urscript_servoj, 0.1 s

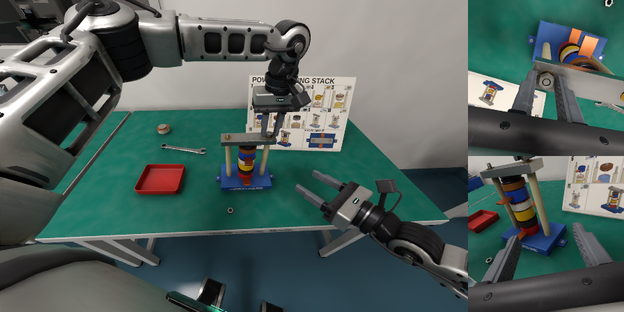R joints 26 65 -61 122 -124 -2 -3, 413 -97 134, 57 80 -18, 82 -58 0, 68. L joints 105 15 -100 78 -75 87 -98, 491 35 219, 0 0 -100, -36 93 0, 25. Torso joints 416. Base. Head 17 46. Camera 117 24 490, 66 21 -72, 30 -95 0
servoj([0.4609, 1.1289, -1.0692, 2.1336, -2.1638, -0.0403, -0.0527]) # right
rq_move(97) # right
servoj([1.8248, 0.2534, -1.7522, 1.3529, -1.3085, 1.5106, -1.7071]) # left
rq_move(197) # left
set_torso([0.416])
set_base([0.000, 0.000, 0.0000])
set_head([0.3052, 0.8011])

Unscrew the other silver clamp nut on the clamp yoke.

servoj([0.4614, 1.1293, -1.0702, 2.1334, -2.1639, -0.0412, -0.0525]) # right
servoj([1.7959, 0.2582, -1.7123, 1.3530, -1.3420, 1.5346, -2.1721]) # left
set_base([0.000, 0.000, 0.0001])
set_head([0.3026, 0.7982])
